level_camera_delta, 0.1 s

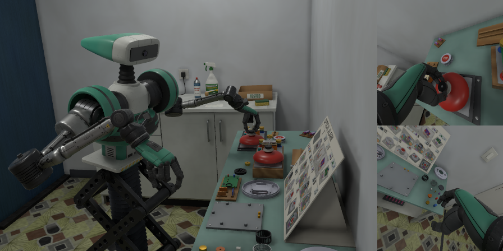R -98 455 999, 0 100 0, 92 0 -40, 49, tips 15 14 124, 24 79 125, 6 79 125, -10 40 66, -21 39 60. L 271 567 1827, 0 100 -1, -89 0 -45, 28, tips 15 -25 124, 24 -68 125, 7 -69 125, -10 -41 64, -21 -39 59. Base. Camera 648, -2 28 96, 100 7 0

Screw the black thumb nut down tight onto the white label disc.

R500500500500500500501t500500500i500500500m500500500l499500499 L501500501501461501494t499497500i500504500m500503500r500500502l500500501 B500500500
